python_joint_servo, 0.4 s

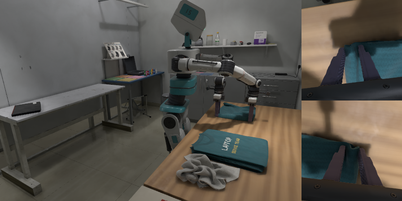R joints 88 14 -116 68 -81 65 62, 537 -97 21, 0 0 -100, -17 -98 0, 30. L joints 89 -2 -115 100 84 -66 94, 313 -54 20, 0 1 -100, 17 99 1, 30. Torso joints 397. Base. Camera 347 -1533 554, -35 89 -28, 93 35 -4
right.servo_j([1.537, 0.253, -2.016, 1.186, -1.420, 1.141, 1.081])
right.gripper.move(0.030)
left.servo_j([1.553, -0.036, -2.016, 1.747, 1.473, -1.146, 1.638])
left.gripper.move(0.030)
torso.move(0.397)
base.move(0.000, 0.000, 0.000)

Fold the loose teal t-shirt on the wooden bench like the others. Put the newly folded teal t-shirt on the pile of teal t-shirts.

right.servo_j([1.533, 0.249, -2.015, 1.179, -1.417, 1.141, 1.078])
right.gripper.move(0.018)
left.servo_j([1.549, -0.026, -2.022, 1.753, 1.464, -1.137, 1.638])
left.gripper.move(0.017)
base.move(0.000, 0.000, -0.001)
